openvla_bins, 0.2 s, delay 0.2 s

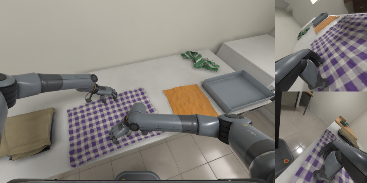R -87 258 669, 0 62 78, -92 30 -24, 52, tips 17 12 124, 27 81 124, 6 81 125, -16 82 121. L -193 59 821, 1 62 79, -92 31 -23, 52, tips 17 -13 124, 27 -81 124, 6 -81 125, -16 -81 121. Base. Head 0 52. Camera 1503, 0 -62 -78

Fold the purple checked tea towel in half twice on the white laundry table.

128 129 129 128 128 128 139 128 128 128 128 128 128 128 128 128 128 128 128 128 129 129 128 128 128 138 128 128 128 128 128 128 128 128 128 128 128 128 128 128 128 128 128
